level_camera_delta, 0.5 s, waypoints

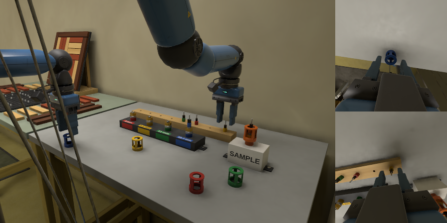R 209 280 797, 0 100 0, 79 0 -61, 37. L -333 293 735, 0 100 0, 79 0 -62, 54. Base. Camera 1203, 0 30 95, 100 0 0

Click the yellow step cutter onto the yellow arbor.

R500505500500500500463 L500500500500500500500 B500500500
